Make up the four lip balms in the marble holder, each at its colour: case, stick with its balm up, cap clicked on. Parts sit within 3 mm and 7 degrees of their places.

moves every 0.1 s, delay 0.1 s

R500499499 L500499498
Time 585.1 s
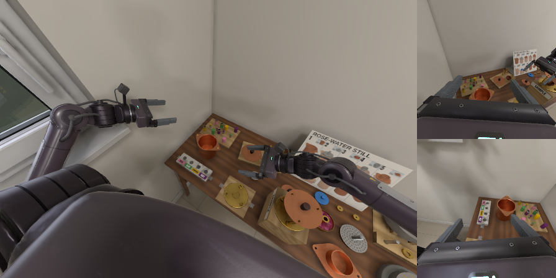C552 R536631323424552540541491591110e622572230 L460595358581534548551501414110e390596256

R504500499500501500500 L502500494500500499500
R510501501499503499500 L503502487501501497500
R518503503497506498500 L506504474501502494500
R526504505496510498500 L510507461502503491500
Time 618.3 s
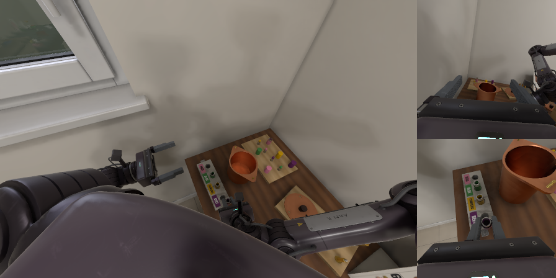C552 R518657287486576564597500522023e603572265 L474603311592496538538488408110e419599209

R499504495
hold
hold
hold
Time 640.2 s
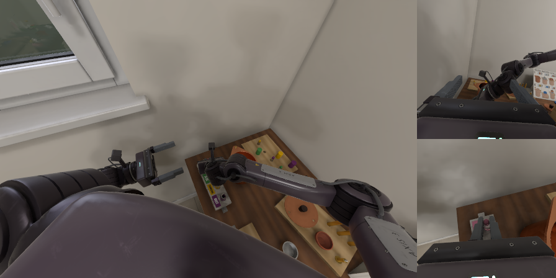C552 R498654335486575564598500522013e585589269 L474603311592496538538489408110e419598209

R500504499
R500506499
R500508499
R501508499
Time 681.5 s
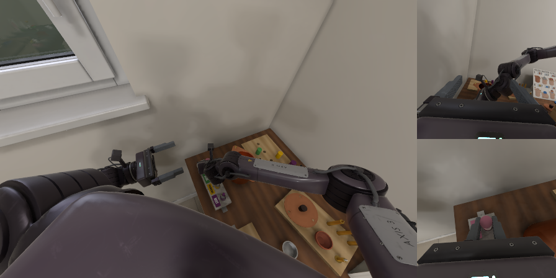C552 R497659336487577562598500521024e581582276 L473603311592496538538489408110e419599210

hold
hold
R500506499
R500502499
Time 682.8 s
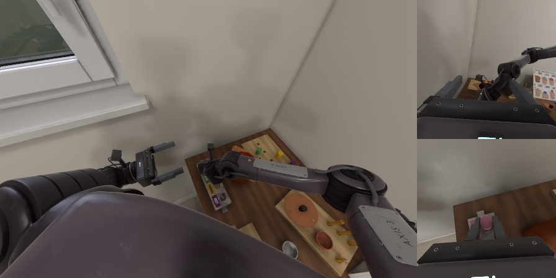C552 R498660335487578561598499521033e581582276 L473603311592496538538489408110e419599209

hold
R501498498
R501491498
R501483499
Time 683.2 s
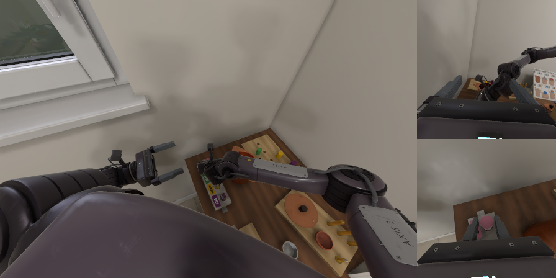C552 R498660335487578561598500521035e581582276 L474603311592496538538489408110e419598209

R503472500
R506464500500501500500e507491501
R518461502500503500500
R532462505500504500500
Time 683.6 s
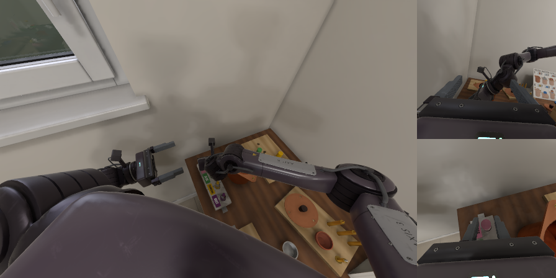C552 R499649335487578561598500521035e583579275 L474603311592496538538489408110e419598209

R543467506501504500500
R548472507501504500500
R551480507501505500500
R553486508501505500500
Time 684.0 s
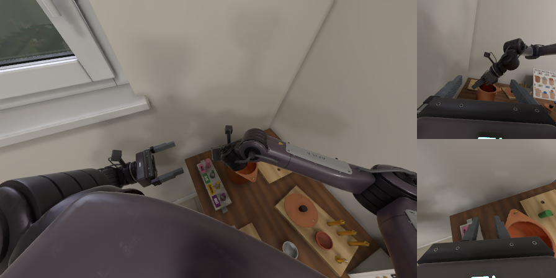C552 R516634338491577563599500515035e595574271 L474603311592496538538489408110e419598209

R554494508500505500500
R555500508500506500500
R554506508501506500500
R554511508501506500500
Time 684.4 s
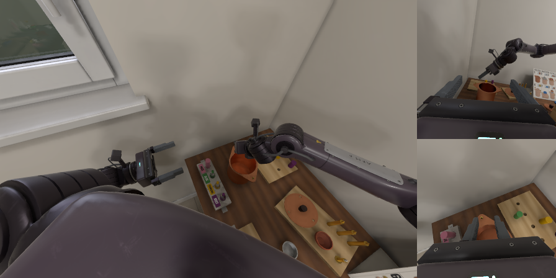C552 R540631342496577564600500506035e608569260 L473603311592496538538489408110e419598209

R553516507501505500500
R551519507501505500500
R549522506501505500500
R548524506501504500500
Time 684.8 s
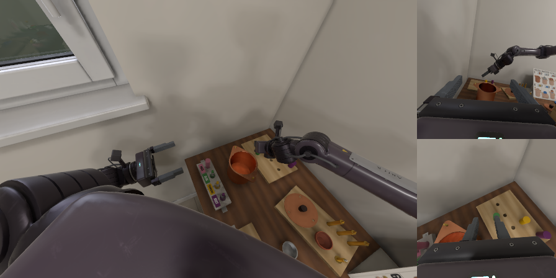C552 R563638346501576565600500498035e616569248 L473603311592496538538489408110e419598209

R548525505501504500500
R547525505501504500500
R541522504
R534518503501502500500e501501497
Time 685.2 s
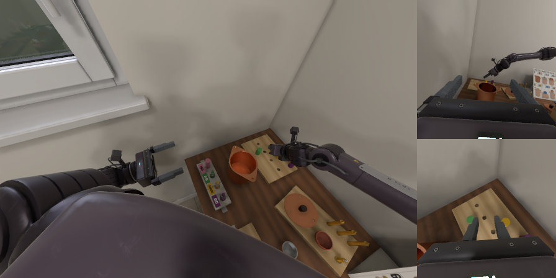C552 R584649349505576565600500492035e619571241 L473603311592496538538489408110e419598209

R523512502
R514506501
hold
R501500499
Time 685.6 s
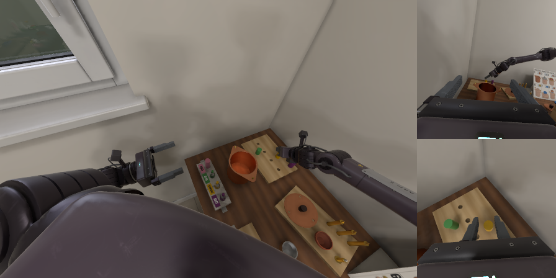C552 R596655350506575566600500490035e619572240 L473603311592496538538489408110e419598209

hold
hold
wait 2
R499507499
R499515498
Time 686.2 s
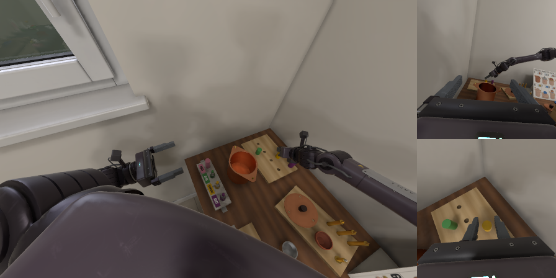C552 R596655350506575566600500490035e619572240 L473603311592496538538489408110e419598209

R499519498
R499519500
R499516499
R500510499500500500483
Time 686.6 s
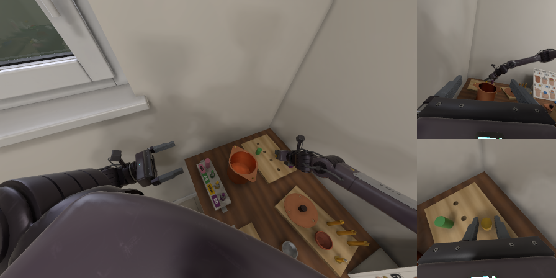C552 R596663350506575565600500490035e617575242 L473603311592496538538489408110e419598209

R499505499
R500503499
R500501499
hold
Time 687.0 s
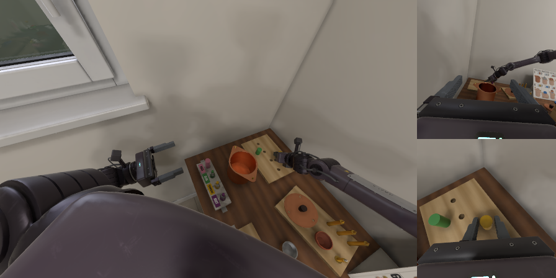C552 R596667350506575565600500490030e616577242 L473603311592496538538489408110e419598209

hold
hold
hold
R500492499500500500490
R500484499
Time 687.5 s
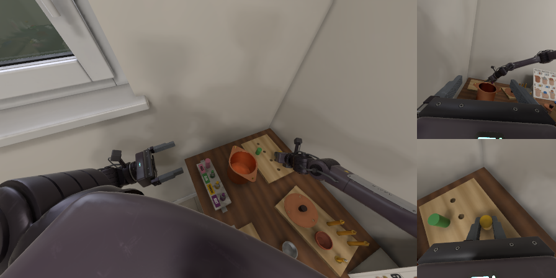C552 R596667350506576565600500490025e616577242 L473603311592496538538489408110e419598209

R499473499
R496466498500499500500
R488462492500498499500
R478463486500496500500
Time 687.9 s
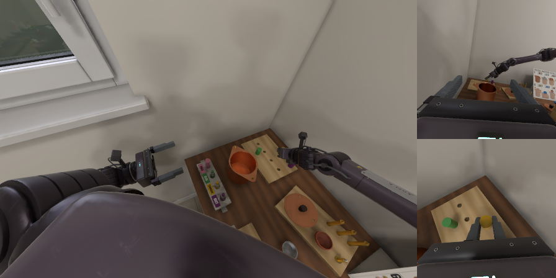C552 R595654349506575565600500491025e619573240 L473603311592496538538489408110e419598209

R471466481500495500500
R467468478500495500500
R463471477500495500500
R461474476500494500500e502489498
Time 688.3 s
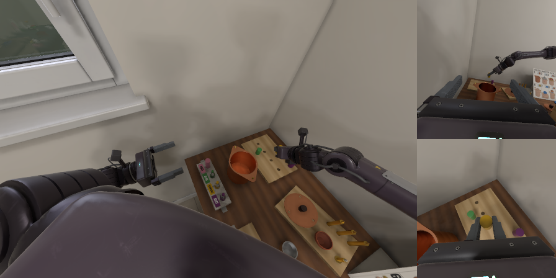C552 R582640341501575566600500498025e622567235 L473603311592496538538489408110e419598209

R460478475499494500500
R459480475499494500500
R457484475500493500500
R456489474500492500500
